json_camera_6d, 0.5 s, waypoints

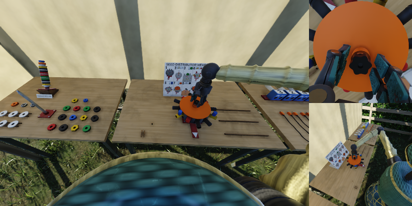R 294 -11 713, 1 67 74, -51 -64 58, 50. Base. Head -4 48. Camera 1495, 0 -67 -74
{"arm": {"position": [0.294, -0.011, 0.713], "rotation": [-0.862, 0.379, -0.336, -0.506, -0.638, 0.580], "gripper": 0.050}, "base": [0.000, 0.000, 0.000], "head": [-0.064, 0.838]}

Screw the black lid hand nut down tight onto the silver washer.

{"arm": {"position": [0.295, -0.010, 0.712], "rotation": [-0.069, 0.739, -0.670, -0.998, -0.046, 0.052], "gripper": 0.050}, "base": [0.000, 0.000, 0.000], "head": [-0.064, 0.838]}
